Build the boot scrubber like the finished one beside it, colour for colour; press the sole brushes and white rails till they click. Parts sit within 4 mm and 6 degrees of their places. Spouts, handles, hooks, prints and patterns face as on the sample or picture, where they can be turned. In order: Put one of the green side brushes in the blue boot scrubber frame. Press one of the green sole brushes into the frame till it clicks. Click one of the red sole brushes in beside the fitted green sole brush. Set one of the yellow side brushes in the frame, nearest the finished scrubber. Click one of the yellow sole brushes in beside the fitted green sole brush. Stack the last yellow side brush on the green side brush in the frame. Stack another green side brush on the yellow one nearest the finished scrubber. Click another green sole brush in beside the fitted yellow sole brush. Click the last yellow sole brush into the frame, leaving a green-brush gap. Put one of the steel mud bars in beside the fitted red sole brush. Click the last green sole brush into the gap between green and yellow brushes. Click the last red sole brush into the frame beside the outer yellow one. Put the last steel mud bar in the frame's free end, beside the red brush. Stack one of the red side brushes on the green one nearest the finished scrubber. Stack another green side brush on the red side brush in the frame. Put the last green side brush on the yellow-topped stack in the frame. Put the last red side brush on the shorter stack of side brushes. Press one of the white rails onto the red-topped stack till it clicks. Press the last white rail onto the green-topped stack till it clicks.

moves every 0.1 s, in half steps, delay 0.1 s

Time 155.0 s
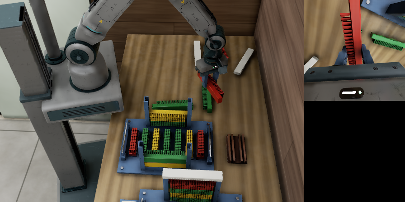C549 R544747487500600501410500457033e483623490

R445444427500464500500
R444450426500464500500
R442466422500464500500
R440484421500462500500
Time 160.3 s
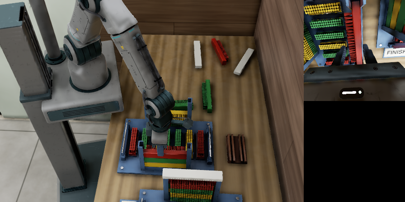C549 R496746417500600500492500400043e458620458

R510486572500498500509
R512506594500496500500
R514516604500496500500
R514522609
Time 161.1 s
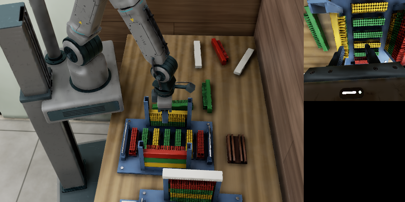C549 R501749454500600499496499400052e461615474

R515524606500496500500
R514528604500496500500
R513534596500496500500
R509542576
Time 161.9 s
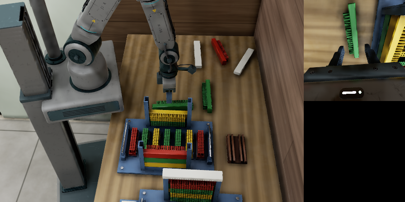C549 R506762487500600500500500400052e479621488

R499508503
R500502500
hold
R501506502
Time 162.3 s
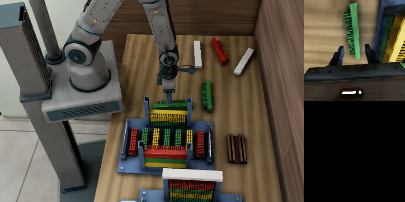C549 R506763487500600500500500400052e480622488

R501522502
R501540502
R503556501
R503562501
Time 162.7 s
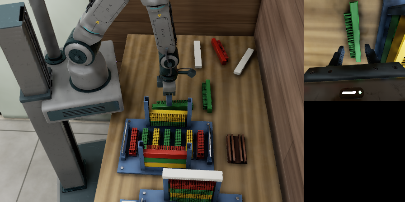C549 R506770487500600500500500400052e487627488

R500554500
R498540501
R499522498
R500512500
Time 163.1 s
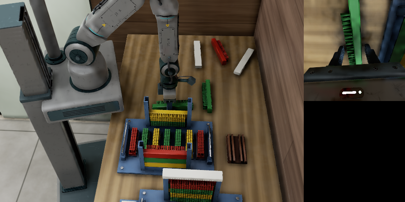C549 R506778487500600500500500400052e495634489

hold
hold
hold
R500502500500500500460
R500502500500500500460
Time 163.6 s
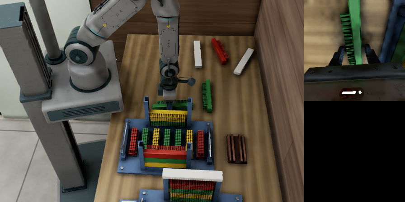C549 R506779487500600500500500400052e496634489

R500502500500500500460
R500502500500500500490
R500502500500500500490
R500502500500500500490
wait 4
R499480498
R498456496
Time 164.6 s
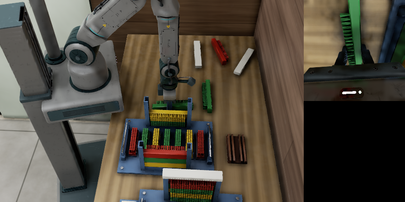C549 R506778487500600500500500400033e494633489

R498428490
R497412482
R497398476
R495390472
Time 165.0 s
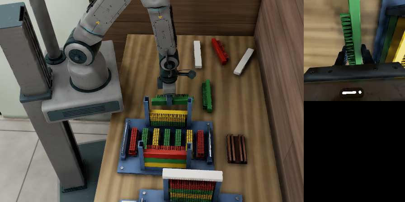C549 R506763485500600500500500400033e476620486

R495388472500502500500
R495390467
R492406449
R489428429501502502500
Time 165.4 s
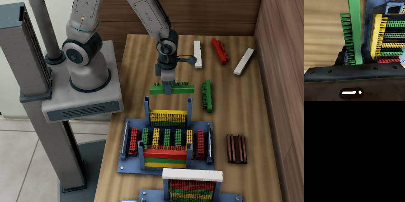C549 R505739478501600500499500400033e452610489

R485462405501504502500
R483488390500506500500
R482502382500506500500
R482504382
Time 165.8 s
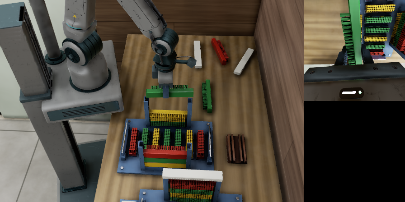C549 R501732458500600501496501400033e449610485

R481504385498504501500
R482502391497506499500
R485504405
R488508423500504500500
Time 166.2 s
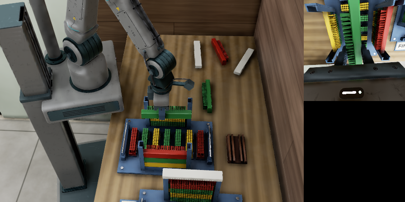C549 R497732435500600500493500400033e452612476

R491512445
R494514464e503508475
R497510482e497504486
R498506494e496500495
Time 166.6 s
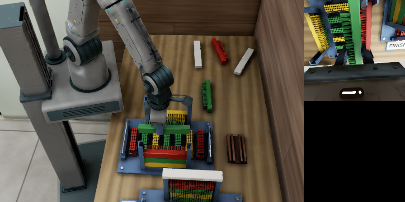C549 R496734425500600501492501400033e454614470

hold
hold
R502504480
R504508462
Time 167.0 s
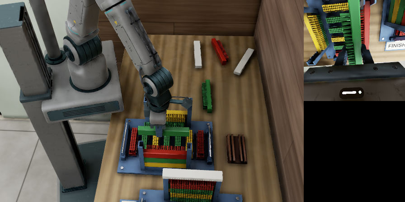C549 R495734424500600500492500400033e454615469

R502512458
R501512470
R501512482
R501516491497500499500
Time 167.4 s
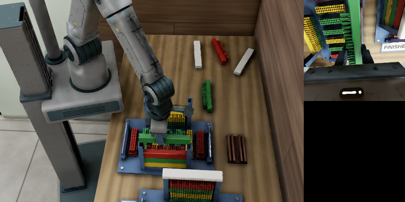C549 R496736417500600501492501400033e457617464

R501518497
R500516500
R500514500
R500514500
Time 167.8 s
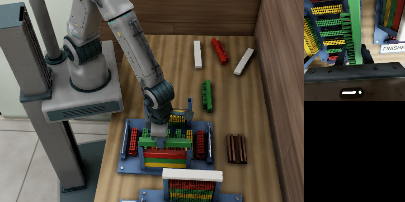C549 R496739416500600500492500400033e458618463

R500510500
R500506500
hold
hold
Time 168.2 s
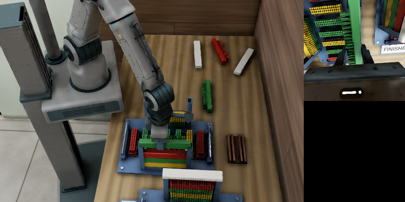C549 R496741416500600500492500400033e458618462

R498518501
R498532501
R500538500
R500534500
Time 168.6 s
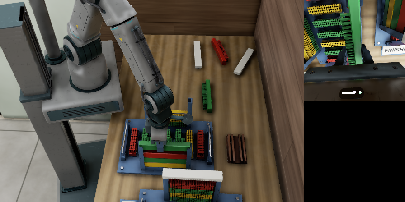C549 R496745416500600500491500400033e460619461

R500524500
R500514500500500500510
R500506500500500500509
hold
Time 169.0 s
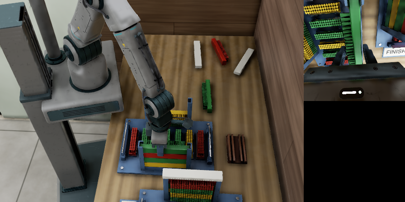C549 R496749416500600500492500400043e462622458

hold
hold
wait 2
R500482500
R501460502
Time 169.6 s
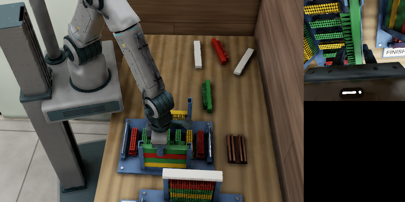C549 R496748416500600500492500400042e461621459

R502442504
R506438509500504500500
R518448527502516499500
R531462554502528499510
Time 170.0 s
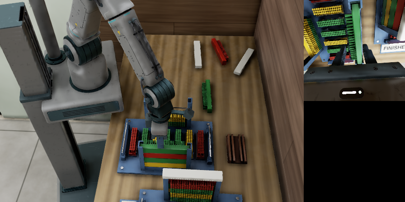C549 R497735418501600500487500401042e457616466

R545482579501540502500
R553496593501546502500
R554504597500550500500
R554506597500550500500
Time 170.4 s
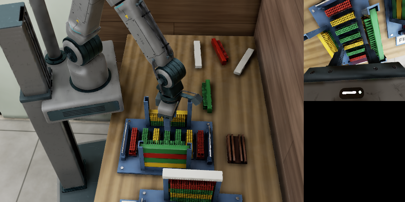C549 R508733436500600500457500410052e459614476

R555506599500550500500
R557506598500550500500
R554504597500550500500
R554506597502550499500
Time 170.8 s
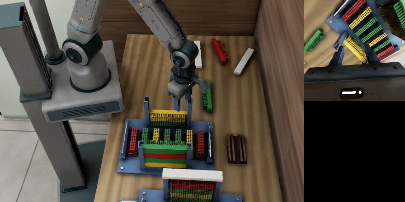C549 R519734456500600499429500430052e463614484

R555510599502550499500
R556516596500550500500
R552532591500548500500
R547552584500544500500
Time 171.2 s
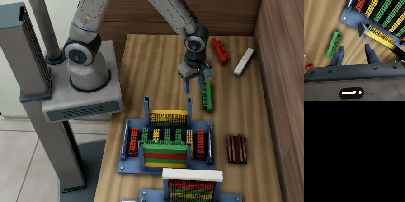C549 R530737476500600499409500459052e471616491

R545566579502540499500
R543570575502540499500
R543570573500540500500
R539568570500536500500
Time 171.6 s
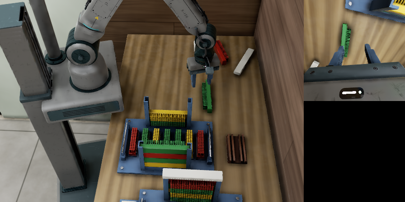C549 R538749489500600500401500483052e482622497

R533562560500530500500e548538532
R527552545499524498500
R518542529499516498500
R509532518501508497500
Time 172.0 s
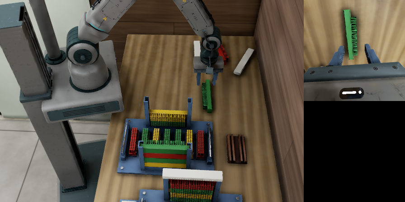C549 R546761501500600499400500504052e494632506

R503520507502504499500
hold
hold
hold
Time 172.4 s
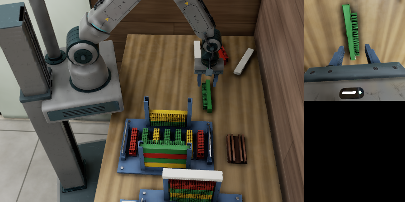C549 R546763502500600500400500506052e496634506

R502520499
R504540500
R504558500
R503562501
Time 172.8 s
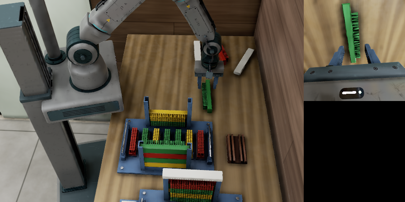C549 R547770502500600500400500506052e500638506

R500554500
R502540499
R502522499
R499512498
